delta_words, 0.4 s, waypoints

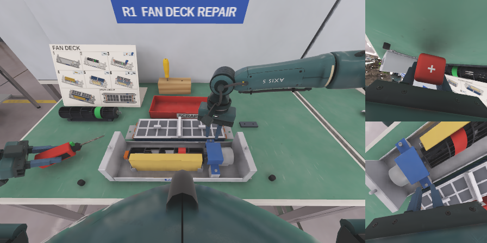R 109 399 307, 1 100 -8, -95 3 31, 22. L -450 440 248, 74 50 44, -51 -1 86, 42. Base. Head 0 47. Camera 494, 0 73 68, 100 0 0

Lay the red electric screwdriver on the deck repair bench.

R right 0 L left 1 down 34 away 1 tipaway 0 close 10 B500500500 E501500
